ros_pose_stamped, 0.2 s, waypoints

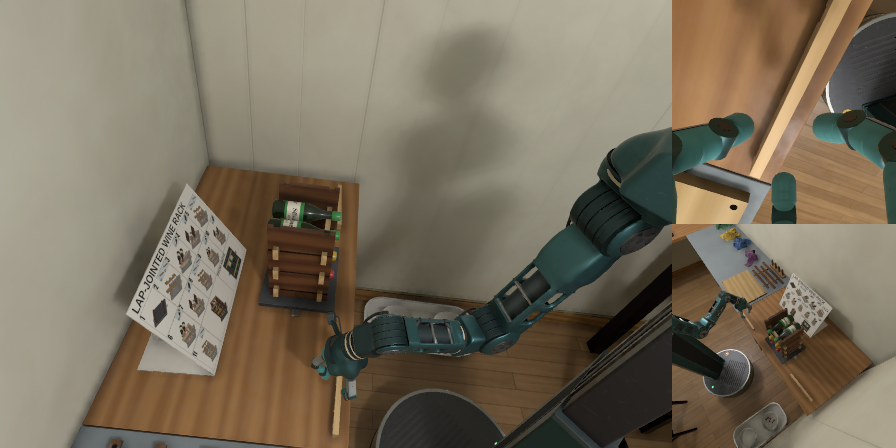R 281 368 104, 1 -1 -100, -76 -66 0, 47, tips 0 -32 152, 27 16 153, -28 16 152. Base. Camera 22 707 1026, 50 -50 -71, -63 -77 10
pose: {position: {x: 0.2814, y: 0.3679, z: 0.1037}, orientation: {x: 0.910, y: -0.415, z: 0.004, w: 0.002}}
gripper: {position: 0.0470}
thumb: {thumb_x: 0.0000, thumb_y: -0.0321, thumb_z: 0.1522}
index: {index_x: 0.0271, index_y: 0.0157, index_z: 0.1526}
middle: {middle_x: -0.0277, middle_y: 0.0160, middle_z: 0.1521}
base: {forward: 0.0000, left: 0.0000, turn_left: 0.000}

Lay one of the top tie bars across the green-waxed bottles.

pose: {position: {x: 0.2647, y: 0.3716, z: 0.0739}, orientation: {x: 0.927, y: -0.376, z: 0.000, w: -0.001}}
gripper: {position: 0.0474}
thumb: {thumb_x: 0.0000, thumb_y: -0.0325, thumb_z: 0.1529}
index: {index_x: 0.0273, index_y: 0.0156, index_z: 0.1527}
middle: {middle_x: -0.0279, middle_y: 0.0159, middle_z: 0.1521}
base: {forward: 0.0003, left: 0.0000, turn_left: 0.001}
